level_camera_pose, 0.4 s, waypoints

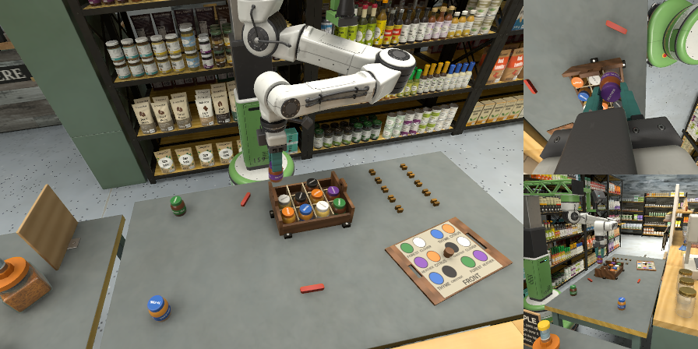R 5 516 638, -1 100 0, -17 0 99, 35. Base. Camera 689, -4 66 75, 100 7 0
R501629409499600500483500599035 B500500500

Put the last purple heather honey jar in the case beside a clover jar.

R505637411500600500483500599000
